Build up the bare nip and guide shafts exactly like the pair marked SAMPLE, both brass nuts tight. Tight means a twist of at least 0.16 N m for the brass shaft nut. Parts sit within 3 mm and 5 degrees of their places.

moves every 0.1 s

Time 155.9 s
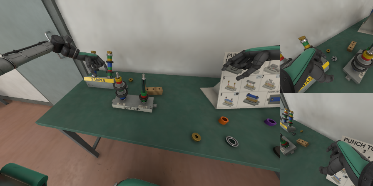C543 R600554335450586495488499599039t515509624i515584625m506544574r490540566l478539559e622525231 L438569375542587473445500416046t515495624i515412626m506456574r490460566l478461560e394530286 E513533

R532490497
R517494499
hold
R500500500
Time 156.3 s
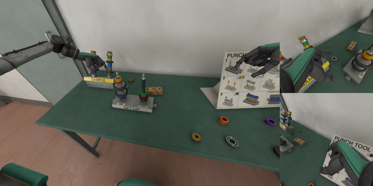C543 R609551334450586494488500599039t515509624i515584625m506544574r490540566l478539559e622525232 L438569375542587473445500416046t515495624i515412626m506456574r490460566l478461560e394530286 E513533

hold
hold
B501496500
B503489500
B506480500
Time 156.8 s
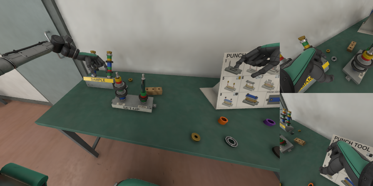C543 R609551334450587494488500599039t515509624i515584625m506544574r490540566l478539559e623525232 L438569375542587473445500416046t515495624i515412626m506456574r490460566l478461560e395530286 E513533

L504499500500500500500 B509472500
R504501500 L504499500 B511464500
B513457500
B515451500
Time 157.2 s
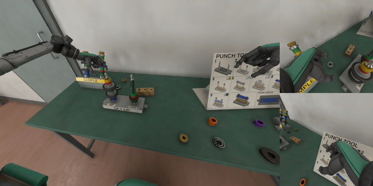C543 R609551334450587494488500599039t515509624i515584625m506544574r490540566l478539559e622525232 L438569375542586473445500416046t515495624i515412626m506456574r490460566l478461560e394530286 E513533

B517446500
B518441500
B519437500
B521434500
